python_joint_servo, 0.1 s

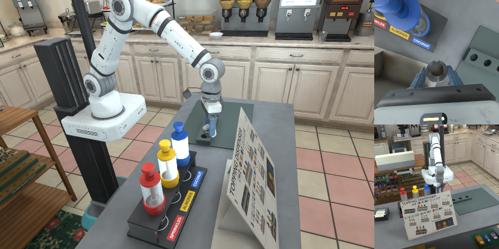R joints 9 32 95 -4 54 144, 608 -101 193, -3 -5 -100, -49 87 -3, 52. Torso joints 546. Base. Camera 799 -819 690, -31 78 -54, 94 33 -6
arm.servo_j([0.160, 0.566, 1.665, -0.068, 0.937, 2.512])
arm.gripper.move(0.052)
torso.move(0.546)
base.move(0.000, 0.000, 0.000)

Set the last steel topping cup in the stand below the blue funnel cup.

arm.servo_j([0.260, 0.573, 1.616, -0.038, 0.966, 2.507])
arm.gripper.move(0.047)
